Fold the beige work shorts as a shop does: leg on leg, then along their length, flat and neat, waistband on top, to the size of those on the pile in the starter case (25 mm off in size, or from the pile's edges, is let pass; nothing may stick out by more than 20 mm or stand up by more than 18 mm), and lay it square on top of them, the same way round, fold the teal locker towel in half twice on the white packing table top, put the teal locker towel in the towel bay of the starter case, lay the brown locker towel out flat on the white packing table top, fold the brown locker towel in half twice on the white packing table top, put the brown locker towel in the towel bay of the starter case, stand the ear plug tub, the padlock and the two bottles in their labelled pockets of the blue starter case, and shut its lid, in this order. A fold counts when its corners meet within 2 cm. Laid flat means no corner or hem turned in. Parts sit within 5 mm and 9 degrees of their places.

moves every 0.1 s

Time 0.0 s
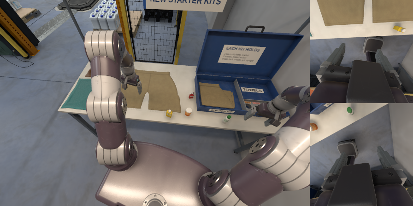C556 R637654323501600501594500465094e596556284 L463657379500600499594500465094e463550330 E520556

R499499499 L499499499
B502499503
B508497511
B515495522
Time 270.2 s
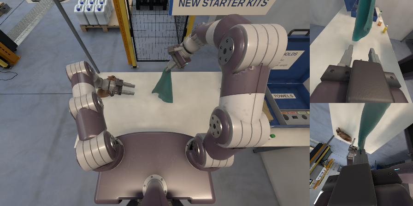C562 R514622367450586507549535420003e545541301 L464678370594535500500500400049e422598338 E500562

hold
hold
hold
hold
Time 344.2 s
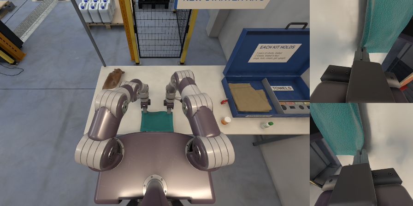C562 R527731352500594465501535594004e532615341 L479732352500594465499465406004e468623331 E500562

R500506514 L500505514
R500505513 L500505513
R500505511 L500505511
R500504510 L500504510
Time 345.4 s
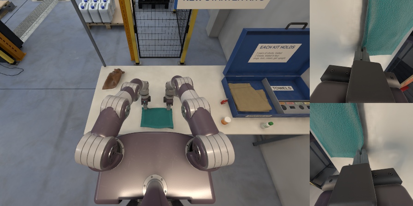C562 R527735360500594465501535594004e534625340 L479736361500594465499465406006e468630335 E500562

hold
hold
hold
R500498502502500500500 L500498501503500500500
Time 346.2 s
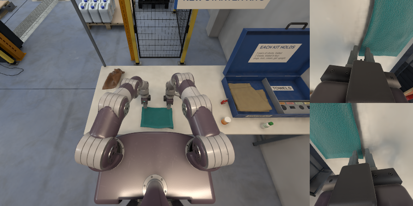C562 R527733365500598479501521598030e533619341 L479734366500598479499479402030e469623336 E500562

R500483508509500500500 L500482508509500500500
R500484505506500500500 L500484505506500500500
hold
R500498499 L500498499
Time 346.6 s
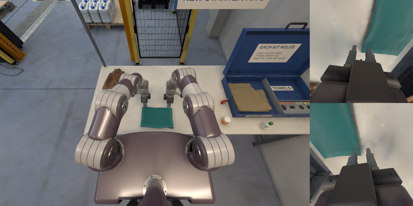C562 R527728368500599486501514599030e533611341 L479729368500599486499486401030e469615336 E500562

hold
hold
R499497500501497500500 L500497493501497501500
R498494500501493500504 L501494488501493501504
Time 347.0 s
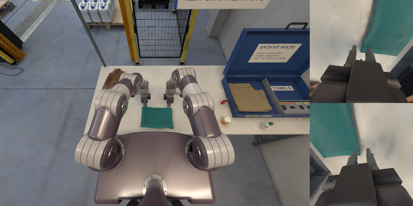C562 R527728368500599487497513599030e533610341 L479728366500599487503487401031e469614336 E500562

R498493500501491501500 L502493485501491500500
R498493501502491501503 L502493483502491500503
R497492501502490500500 L502492482502490501500
R497492501502488500504 L503492481501488501503
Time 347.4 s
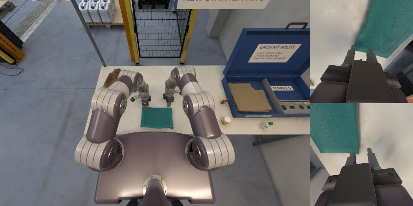C562 R526725368502599489482511598041e531607341 L480725359501599490518490402040e471607334 E500562

R496492501502487501500 L504492480501487500500
R495492501502487501503 L504492479502487500504
R495493500502486501500 L505493479502486501500
R495493500502485501504 L505494479502485501504
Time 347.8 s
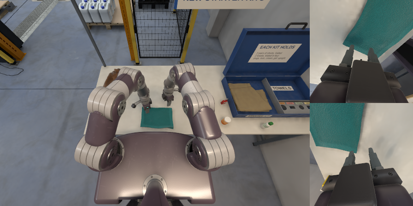C562 R524722369502600493462508592048e530604341 L482722351502600493538493408048e473600331 E500562

R495495499503484501500 L506495480502484500500
R494496499503484501503 L507496481502484500503
R492497499502484501500 L507498482502484501500
R492498499501483501500 L507499482501484501500
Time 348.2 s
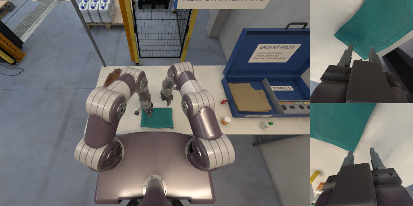C562 R521721369502600497440504580051e527601340 L485721343502600497560497420051e477596328 E500562

R492500498501483501500 L508500483500483500500
R492501497501483501504 L509501484500483500504
R491501496501483501500 L510501485500483500500
R490501496500484501500 L510502486500483500500
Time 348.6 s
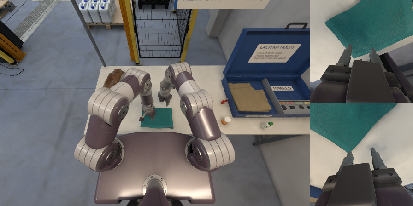C562 R517721368502600498421502562055e525601339 L489722336502600498579498439055e481595325 E500562

R490502495500484501500 L510503486500484500500
R489503494500484501504 L511503487500484500504
R489504493501484501500 L511504488500484500500
R489505493501485501500 L511505490500485500500
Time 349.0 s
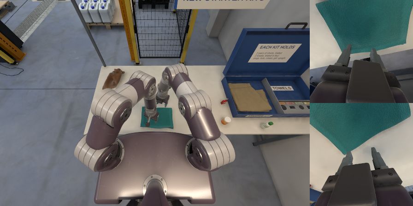C562 R512723366501600499409501540059e521602338 L493724331501600499592499460059e487597322 E500562

R489505493500485500500 L512505491500486500500
R490506493500486500503 L511505491500486500503
R490506493500487501500 L510506492500487500500
R491505494501489501500 L510506494500489500500
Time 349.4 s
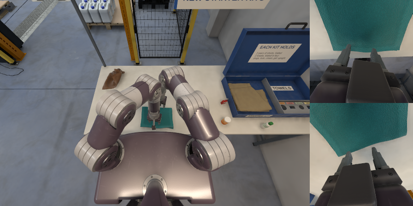C562 R508726364501600499402501520062e518605337 L498727327500600499598499480062e492599320 E500562

R494503496501493501500 L506503496500493500500
hold
R500499498500500500500
L500499500
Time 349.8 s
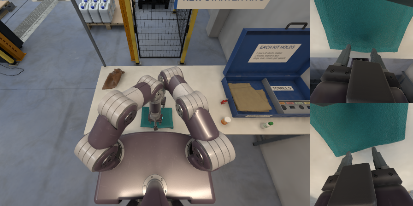C562 R507727363500600500401500516062e517605337 L499727327500600499599499484062e493600320 E500562

Le500501500
Le499500499
hold
R499500499500499500500 L500500499
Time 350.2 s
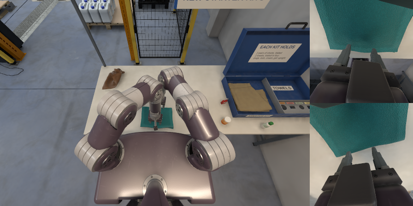C562 R507726363500600500401500516062e517605337 L499727327501600499599499484062e493600319 E500562

R496502497500496500500 L503502498501496500500
R500499499500500500503 L500499499500500500503
hold
hold
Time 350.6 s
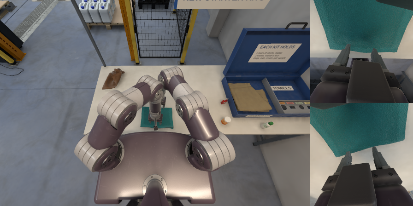C562 R507726363500600500401500516065e517605337 L499727327501600499599499484065e493600319 E500562

hold
hold
hold
hold
hold
R501499499
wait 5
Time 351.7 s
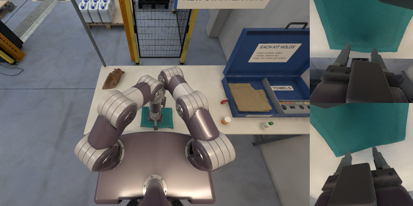C562 R507726363500600500401500516065e517605337 L499727327501600499599499484065e493600319 E500562

Le498501498
hold
hold
hold
hold
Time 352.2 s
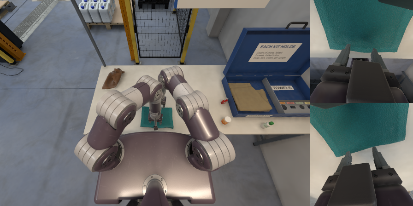C562 R507726363500600500401500516065e517604337 L499726327501600499599499484065e493599319 E500562

B500502501
B500512507
B500527515
B500537520
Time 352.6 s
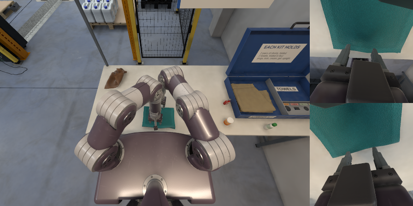C562 R505726363499600500401500516065e513604337 L497726327500600499599500484065e489599319 E500562

B500538521
B500530516
B500514508
hold
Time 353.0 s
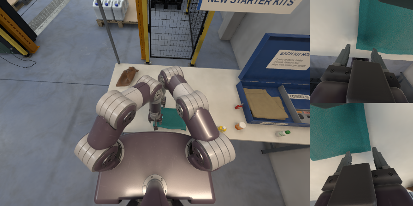C562 R510726363502600500401502516065e522604336 L502726327502600499599498484065e498599318 E500562

hold
hold
hold
hold
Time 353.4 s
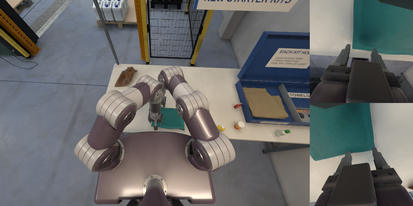C562 R506726363500600500401500516065e515604337 L498726327500600499599500484065e491599319 E500562

hold
hold
hold
hold
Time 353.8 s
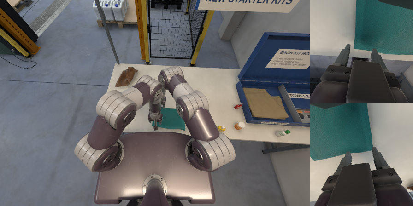C562 R507726363500600500401500516065e517604337 L499726327501600499599499484065e493599319 E500562

hold
hold
hold
R506501498 L507501498e504503497
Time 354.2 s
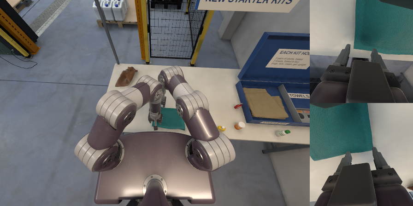C562 R507726363500600500401500516065e517604337 L499726327501600499599499484065e493600319 E500562

R513503496 L516503498e511505496
R519504495 L522505497e518507497
R522505495500499500500 L526505497501499500500e520508496
R524506494 L529506497e520509493
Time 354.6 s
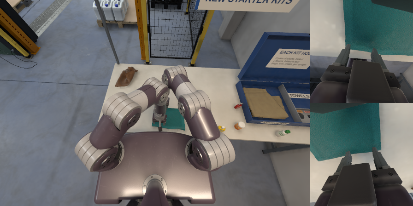C562 R514728361500600500401500515065e522605338 L508729326500600499599500484065e500602317 E500562

R525506493 L530506497500499500500
R524506494500499500500 L528506496500499500500
R521505495 L527505496
R518504495 L523504497
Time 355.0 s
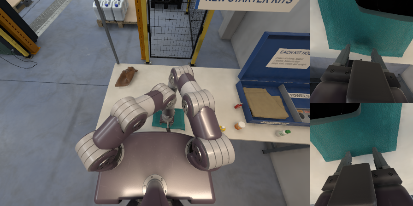C562 R525730359500600500401500514065e529606340 L520731325500600500599500485065e507606313 E500562

R515503496501500500500 L518503498501499500500
R508502497 L509502498
L503500499500500499500
hold
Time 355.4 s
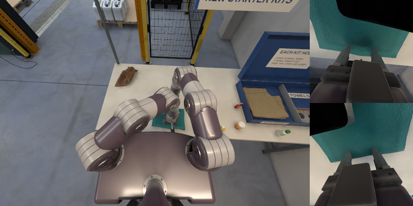C562 R529731358500600500401500514065e532607340 L525732325500600500599501486065e509608311 E500562

hold
hold
R500499499
L499499499
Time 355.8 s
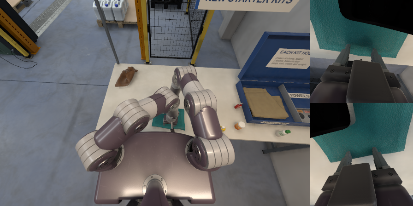C562 R529731358500600500401500514065e532607340 L525732325500600500599500486065e509608311 E500562

L498499499
hold
hold
hold
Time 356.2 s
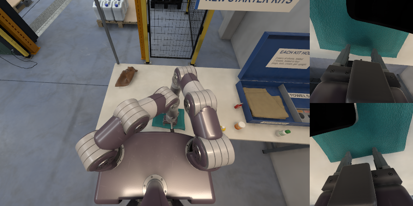C562 R529731358500600500401500514065e532607340 L525732325500600500599500486065e509608311 E500562

R499500500 L499501499
R498502500 L498502500
R498504500 L497503500
R498505500 L497504499
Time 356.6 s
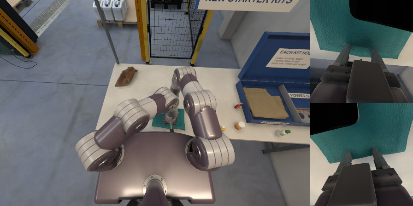C562 R529733358500600500401500514065e532608340 L524734325500600500599500486065e508609311 E500562

R498505500 L498504499
R499505499 L499504499
R499505498500500500497 L499505499
R499505499500500500496 L499505499500500500497
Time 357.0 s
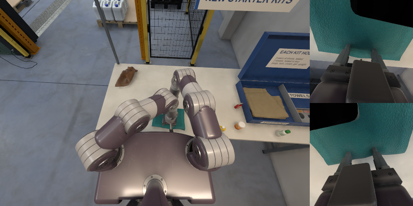C562 R528735359500600500401500514064e532611340 L524736325500600500599500486065e508611311 E500562

R500505499 L499504499500500500508
R500505499500500500503 L499504499500500500510
hold
L499503500500500500490
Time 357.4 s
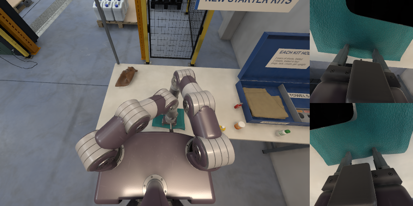C562 R529736360500600500401500514064e532612341 L524737326500600500599500486073e508612312 E500562

hold
hold
L498503499
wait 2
R500505499500500500493 L499503499500500500494
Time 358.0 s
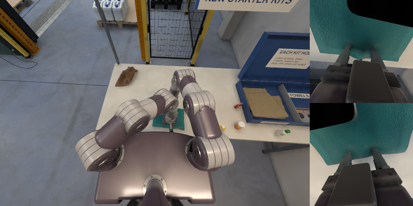C562 R529736360500600500401500514063e532611341 L524736326500600500599500486063e508612312 E500562

hold
hold
hold
R500504498500499500495 L498503499500500500495
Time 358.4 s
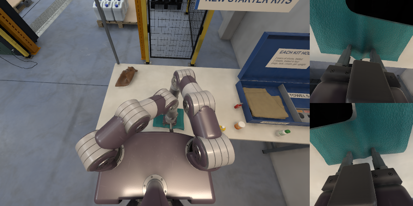C562 R529736360500600501401499514053e532611341 L524736326500600500599500486053e509612312 E500562

hold
hold
hold
R500505498499500500494 L499503499500500500494
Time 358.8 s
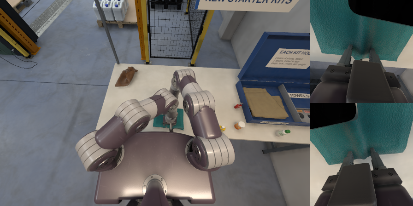C562 R529736360500600501401499514047e532611341 L524736326500600500599500486047e508612312 E500562

hold
hold
hold
R500505498500500500495 L499503499500500500495
hold
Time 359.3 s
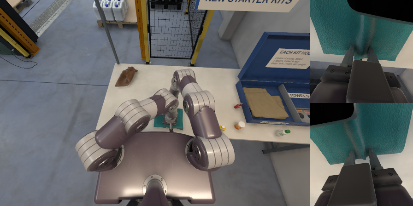C562 R529736360500600500401499514043e532611341 L524736326500600501599500486042e509612312 E500562

hold
hold
R500505498500500500494 L498503499499500500494
hold
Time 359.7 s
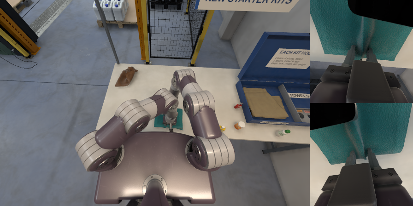C562 R528736360499600501401499514038e532611341 L524736326500600500599500486037e508612312 E500562

hold
hold
R500505498499500499494 L499503499500500501495
hold
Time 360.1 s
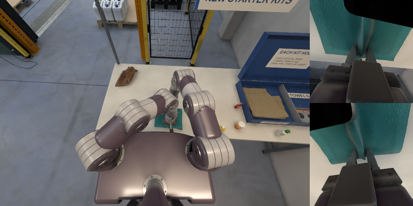C562 R528736360500600500401500514032e532611341 L524736326500600500599500486032e508612312 E500562

R500505498500500500500
hold
R501505498500500500494 L499503499500500500495
hold
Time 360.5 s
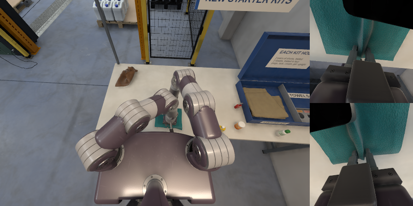C562 R529736360500600501401500514028e532611341 L524736326500600500599500486027e509612312 E500562

hold
hold
R500505498499500500494 L498503498500500500494
hold
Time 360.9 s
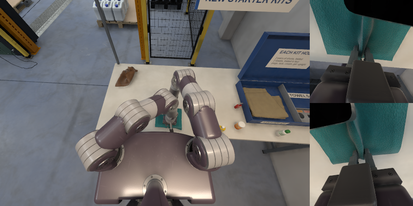C562 R529736360500600500401500514023e532611341 L524736326500600500599500486022e508612312 E500562

R500505498500500500490
R500505498500500500490
L498503498500500500494
hold
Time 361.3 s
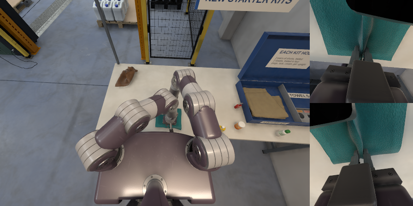C562 R528736360500600500401500514017e532611341 L524736326500600501599500486017e508612312 E500562

hold
R500505498500500500510
R500505498500500500495 L498503498499500501493
hold
hold
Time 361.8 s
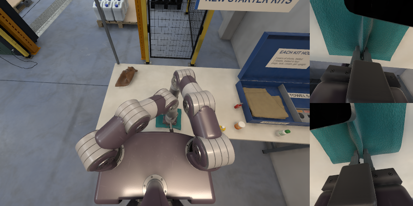C562 R528736360500600501401499514017e532611341 L524736326500600500599500486013e508612312 E500562

hold
R500505498500499500492 L498503498500500500493
L498503498500500500493
L498503498500500500497
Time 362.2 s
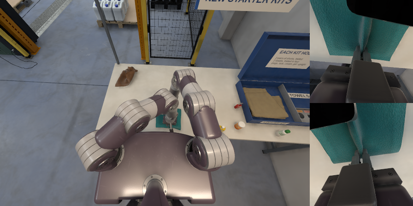C562 R528736360499600501401499514012e532611341 L524736326500600501599500486011e508612312 E500562

hold
R500505498499500499494 L498503498499500500495
hold
R500505498500501500495
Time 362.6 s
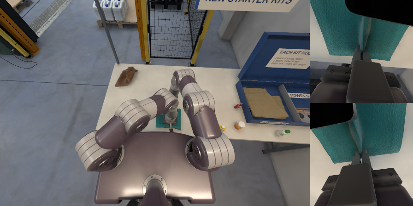C562 R528736360500600500401500514009e532611341 L524736326500600500599500486010e508612312 E500562

R500505498500500500495
R500505498500500500495
hold
hold
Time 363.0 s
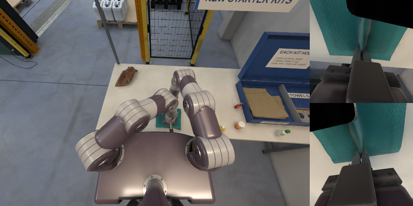C562 R528736360500600501401500514009e532611341 L524736326500600500599500486010e508612312 E500562

R500499498 L498498498
R500493498 L498492498
R500488499 L498486498
R499483499 L499483498
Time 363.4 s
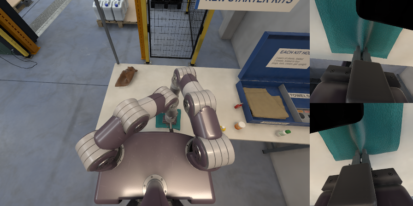C562 R529732358500600500401500514009e532608340 L524732325500600500599500486010e508608311 E500562

R499481499 L500481498
R500480499500499500500 L499480499
R500479499 L499479499
R499478499 L499478499
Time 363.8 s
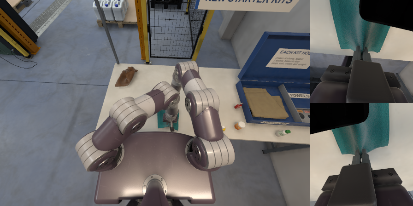C562 R529723358499600501401499513009e532600340 L524723325500600500599500486010e508600311 E500562

R499476499 L499475499
R500473499499501499500 L499473499
R500471499 L499471499
R500471499500501500500 L499471499500501501500
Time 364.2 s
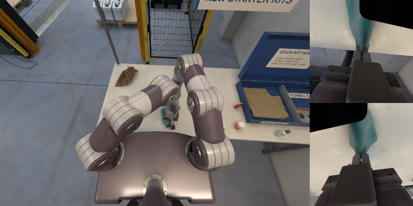C562 R529711358500600500401500514009e532589338 L524711325500600500599500486010e506589310 E500562

R500474500500502500500 L499476499500502501500
R500480500500503500500 L498482499500503500500
R500486499500505500500 L496486500500506500500
R499489499500509500500 L493490500500508500500
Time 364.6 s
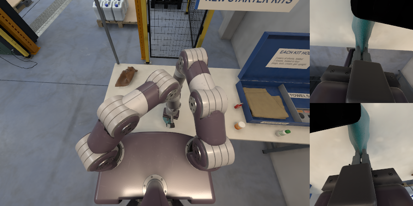C562 R529703358499600500402499520009e533580336 L523704325500600500598500479010e504581309 E500562

R499491498500511499500 L490492500500510500500
R499493497500511499500 L488493500500511501500
R499494496500511500500 L485494501500511501500
R499494496500511500500 L484495501500512500500
